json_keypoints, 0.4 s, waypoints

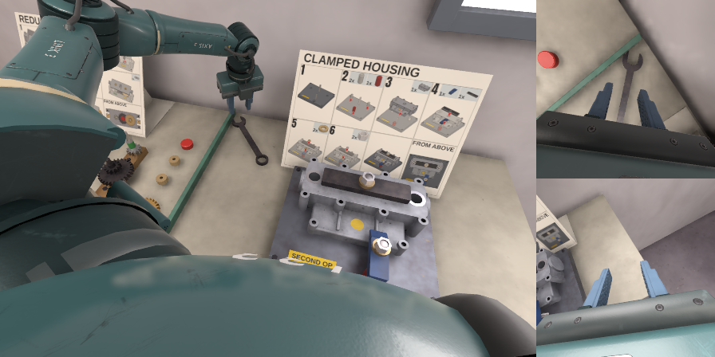R 452 -296 1053, 70 7 -71, 9 -100 0, 47. L 531 498 952, 10 22 -97, 88 -47 -2, 40. Base. Head 38 52. Camera 88 46 1419, 49 38 -79, 62 -79 0
{"right": {"points": [367.4, -304.2, 1138.0, 448.8, -263.1, 1053.1, 454.7, -329.6, 1052.9]}, "left": {"points": [519.4, 471.0, 1068.8, 558.1, 483.3, 951.9, 504.8, 511.8, 952.8]}, "base": [0.0, 0.0, 0.000], "head": [0.665, 0.906]}

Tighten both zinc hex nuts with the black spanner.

{"right": {"points": [367.5, -304.2, 1137.9, 448.8, -263.1, 1053.0, 454.8, -329.6, 1052.7]}, "left": {"points": [534.5, 472.9, 1027.6, 573.0, 485.7, 910.7, 519.6, 513.7, 911.7]}, "base": [0.3, -0.1, 0.000]}
